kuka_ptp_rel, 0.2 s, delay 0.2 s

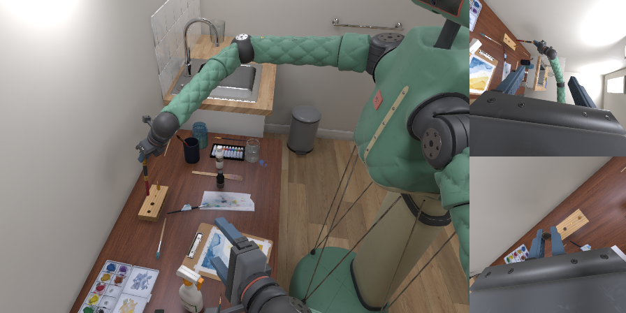R joints 82 26 -96 86 -130 74 106, 954 -61 317, 52 -14 -84, -54 -82 -20, 14. L joints -4 63 23 115 -56 58 28, 649 483 581, 50 -84 -22, -9 -30 95, 87. Torso joints 862. Base. Camera 634 842 1130, -2 -75 -66, -100 1 2

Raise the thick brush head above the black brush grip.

R: PTP_REL {A1 -1.41, A2 4.83, A3 3.32, A4 3.59, A5 2.58, A6 -8.23, A7 -0.77}
R: GRIP(0.2)
L: PTP_REL {A1 8.30, A2 -0.23, A3 -11.32, A4 -2.31, A5 4.49, A6 -2.43, A7 11.86}
L: GRIP(76.0)
SET_torso({t1 -1.9})
